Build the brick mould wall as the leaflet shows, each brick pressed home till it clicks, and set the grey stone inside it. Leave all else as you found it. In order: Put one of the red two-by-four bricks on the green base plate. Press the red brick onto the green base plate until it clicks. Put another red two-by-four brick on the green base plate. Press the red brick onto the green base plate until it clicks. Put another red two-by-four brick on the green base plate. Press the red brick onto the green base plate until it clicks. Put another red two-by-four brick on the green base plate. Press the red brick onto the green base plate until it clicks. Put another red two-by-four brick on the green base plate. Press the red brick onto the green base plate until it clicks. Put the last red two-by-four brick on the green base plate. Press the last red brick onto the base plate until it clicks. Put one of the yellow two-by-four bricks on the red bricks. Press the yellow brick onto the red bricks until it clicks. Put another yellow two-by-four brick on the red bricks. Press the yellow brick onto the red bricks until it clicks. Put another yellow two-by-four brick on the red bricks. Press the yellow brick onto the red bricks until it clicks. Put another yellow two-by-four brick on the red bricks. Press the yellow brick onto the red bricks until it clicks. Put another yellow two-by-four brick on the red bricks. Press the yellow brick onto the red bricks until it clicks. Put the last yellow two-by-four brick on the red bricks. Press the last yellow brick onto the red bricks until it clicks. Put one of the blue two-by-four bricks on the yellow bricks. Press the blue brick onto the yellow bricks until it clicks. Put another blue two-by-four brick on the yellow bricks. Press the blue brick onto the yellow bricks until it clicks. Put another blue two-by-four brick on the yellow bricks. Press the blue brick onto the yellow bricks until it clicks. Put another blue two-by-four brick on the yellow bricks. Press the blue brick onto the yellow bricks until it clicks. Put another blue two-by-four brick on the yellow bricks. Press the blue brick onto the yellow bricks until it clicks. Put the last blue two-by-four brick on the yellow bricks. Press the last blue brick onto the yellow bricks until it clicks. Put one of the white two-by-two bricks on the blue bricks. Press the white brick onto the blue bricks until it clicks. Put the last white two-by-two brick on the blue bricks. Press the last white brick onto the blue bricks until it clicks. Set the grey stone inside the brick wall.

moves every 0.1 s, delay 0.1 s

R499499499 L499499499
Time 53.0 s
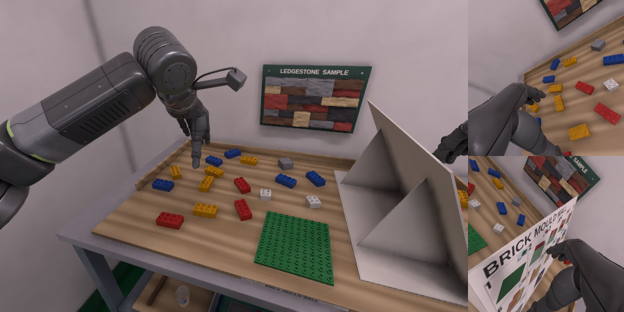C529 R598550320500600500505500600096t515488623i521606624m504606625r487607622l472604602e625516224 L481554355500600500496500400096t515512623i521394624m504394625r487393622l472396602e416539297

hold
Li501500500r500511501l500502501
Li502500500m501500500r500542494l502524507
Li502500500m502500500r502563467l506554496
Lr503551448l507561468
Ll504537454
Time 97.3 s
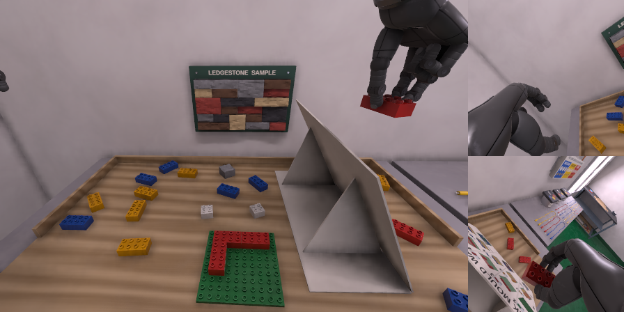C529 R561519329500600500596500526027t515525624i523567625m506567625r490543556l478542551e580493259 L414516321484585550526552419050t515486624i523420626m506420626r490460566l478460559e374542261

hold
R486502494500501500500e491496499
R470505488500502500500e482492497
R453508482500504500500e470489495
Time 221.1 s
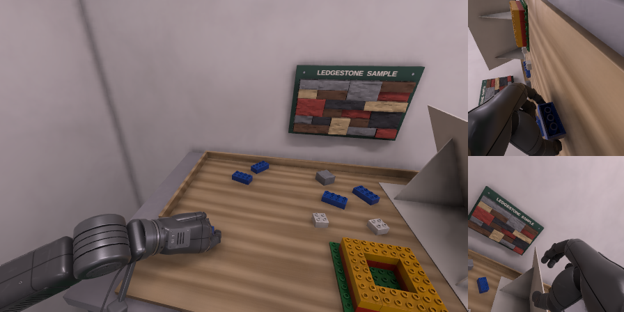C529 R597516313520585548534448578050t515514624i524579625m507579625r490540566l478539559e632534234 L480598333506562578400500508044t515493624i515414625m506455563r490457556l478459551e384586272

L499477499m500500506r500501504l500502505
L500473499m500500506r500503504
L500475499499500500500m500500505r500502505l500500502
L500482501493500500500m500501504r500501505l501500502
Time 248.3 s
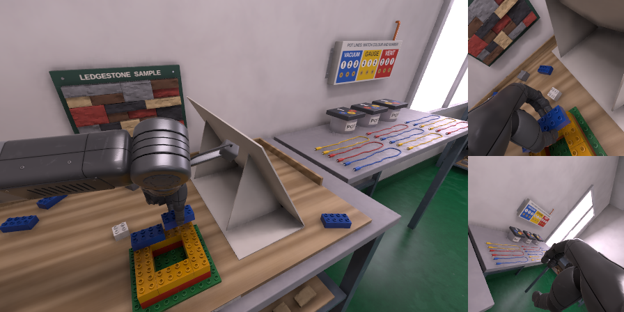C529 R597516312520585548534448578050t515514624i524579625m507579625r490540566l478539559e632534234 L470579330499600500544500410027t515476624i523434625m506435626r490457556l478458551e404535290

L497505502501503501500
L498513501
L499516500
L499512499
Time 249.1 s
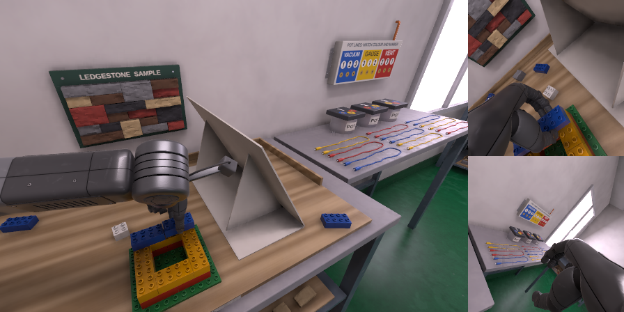C529 R597516312520585548534448578050t515514624i524579625m507579625r490540566l478539559e632534234 L469585331498600501541502409027t515476624i523434625m506435626r490457556l478458551e402539290

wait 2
L499500499t500492498i500503499m500504498
L499499499t500499500i500500501m500500501
Lt500501500i500499500m500499500
L499497499t500501500i500499500m500499500
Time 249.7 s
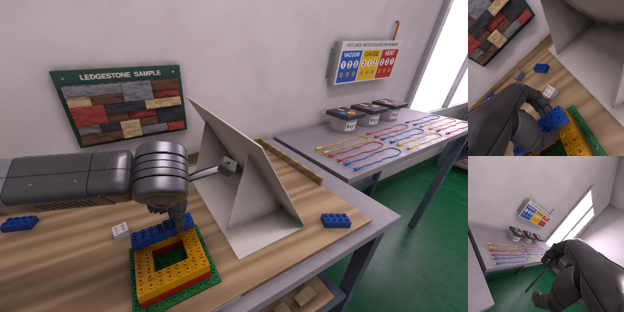C529 R597516313520585548534448578050t515514624i524579625m507579625r490540566l478539559e632534234 L468585331498600501541501409028t515477624i524433625m507434626r490457556l478458551e402539290

L499492499t500502500i500498499m500498499
L499485499500500499500t500502500i500497500m500497500
L500482497497499497500t500508500i500491500m500490500r500502504l500501503
L501483494493498496500i500490500m500489500r500501504e501492498
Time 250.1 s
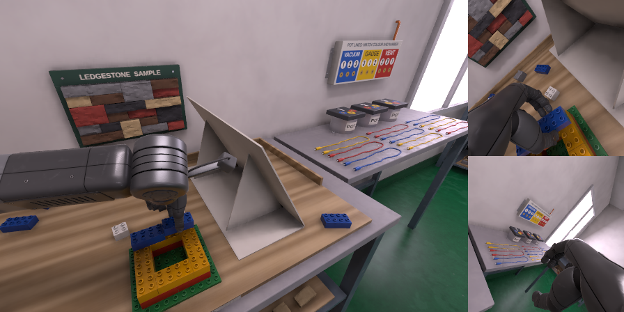C529 R597516313520585548534448578050t515514624i524579625m507579625r490540566l478539559e632534234 L469583331499600501541501409033t515479624i523431625m507432625r490457556l478458551e402538290

L506490484493498496500t500505500r500502507l501502506e503488498
L511498475494498497500r500500504l501501503e505484497
L509509479497499498500r500500503e503492499
L504516491r500500502l500500502e502500501
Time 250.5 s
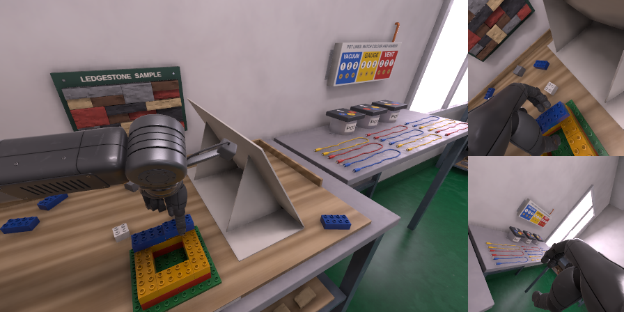C529 R597517313520585548534448578050t515514624i524579625m507579625r490540566l478539559e632534234 L471580326504600492543491410049t515486624i524421625m507421625r490459562l478460556e403534289

L500521499r500500502e500507503
L499522499r500500502e500509503
L499521498i500497501m500495503l501500502e500512504
Li501495501m500493505r500501501e498510503
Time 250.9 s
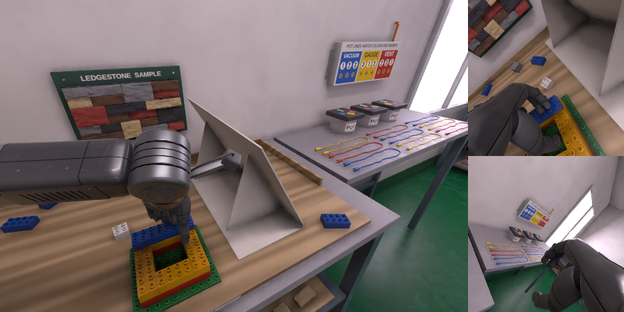C529 R597516313520585548534448578050t515514624i524579625m507579625r490540566l478539559e631534235 L472583325504600494544493410046t515486624i523425624m506425622r490459564l478461558e403533290

Li501494502m500492506r500501501
Li501493501m501491506
Lm501490507
L498520499i501492501m501489507
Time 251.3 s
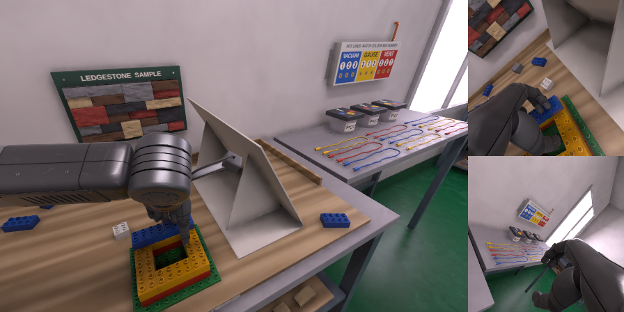C529 R597517313520585548534448578050t515514624i524579625m507579625r490540566l478539559e631534235 L472583325504600496544495410046t515486625i523425625m506425621r490460566l479461559e403533290

L498522499i502491501m501488507
L498523499i502490501m501487508
Lm501487508
Li501491501
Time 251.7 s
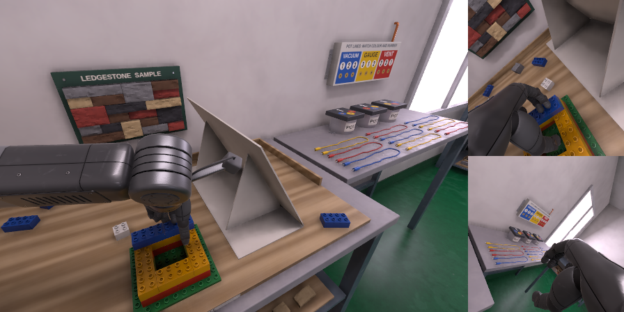C529 R596516313520585548534448578050t515514624i524579625m507579625r490540566l478539559e631534235 L472583325503600497544496410048t515486625i524422625m506423622r490460566l479461559e403533290

hold
hold
L498502499i501491500m501489507
L496485499
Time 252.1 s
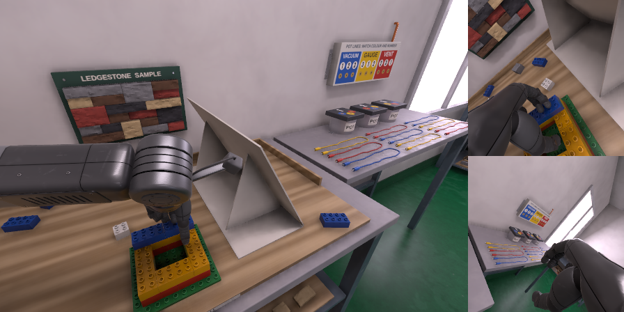C529 R596516313520585548534448578050t515514624i524579625m507579625r490540566l478539559e631534235 L472583325503600497544496410049t515486624i524421626m506423623r490460566l479461559e404533291

L483484503
L466490506498502498500i499503500m499502499
L448498509500503499500i499507500m499507497
L437502511501504500500i499507499m499507496e452515464
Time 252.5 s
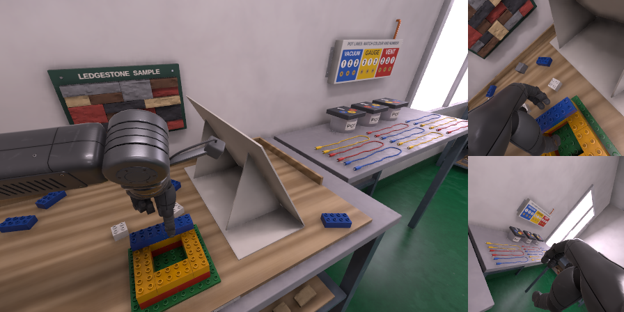C530 R596516312520585548534448578050t515514624i524579625m507579625r490540566l478539559e631533234 L464578325504600492542491410056t515486624i524415626m507415628r490460566l479461559e398533285

L432503512502505501500e453517459
L433503513502506501500e458519458
L433503513502506501500e464520458
L433503512502506501500
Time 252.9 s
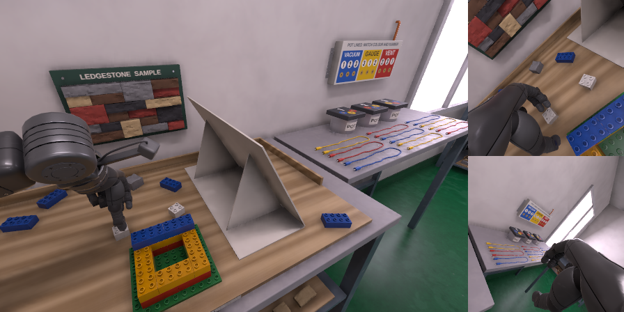C529 R597516313520585548534448578050t515514624i524579625m507579625r490540566l478539559e632534234 L437580331503600493535493407050t515486624i524421625m506420625r490460566l479461559e380540270

L432503512502507501500
L432503512502507501500
L432503513502507501500
L433503513503506501500
